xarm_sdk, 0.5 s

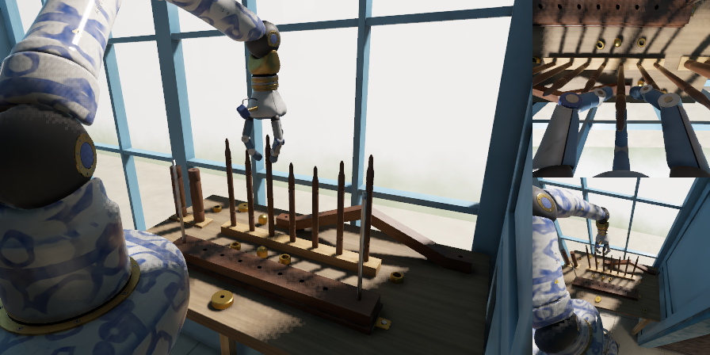R 562 24 236, 0 0 -100, 49 87 0, 29, tips 0 -23 147, 19 11 146, -19 11 146. Base. Camera -124 -413 473, 79 51 -34, 53 -85 -4
arm.set_servo_cartesian([562.1, 24.1, 236.1, -179.8, 0.2, 150.6])
arm.set_gripper_position(173)
arm.move_thumb(0.0, -22.6, 146.7)
arm.move_index(19.4, 11.3, 146.5)
arm.move_middle(-19.3, 11.5, 146.5)
base.move(0.0, 0.0, 0.0)

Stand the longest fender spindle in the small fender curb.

arm.set_servo_cartesian([562.2, 24.1, 236.2, -179.8, 0.2, 150.6])
arm.set_gripper_position(39)
arm.move_thumb(0.0, -11.2, 145.8)
arm.move_index(9.2, 5.4, 145.2)
arm.move_middle(-9.0, 5.4, 145.2)
base.move(-0.2, -0.1, 0.0)
